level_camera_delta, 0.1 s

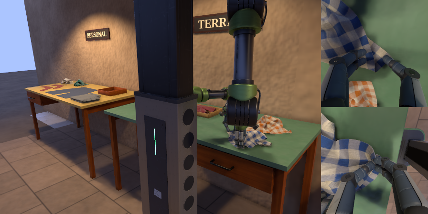R 407 537 1163, 0 100 0, -63 1 -78, 0, tips 0 -8 146, 12 6 147, -12 7 147. L 415 533 1362, 10 98 -17, -49 20 85, 37, tips 0 28 145, 12 -26 147, -12 -26 147. Base. Camera 1355, -1 26 96, 100 4 0

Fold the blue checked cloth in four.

R500500500500500500500t500523488i500484492m500483491 L500501500500500500501t500501500i500500500m500500500 B500500500
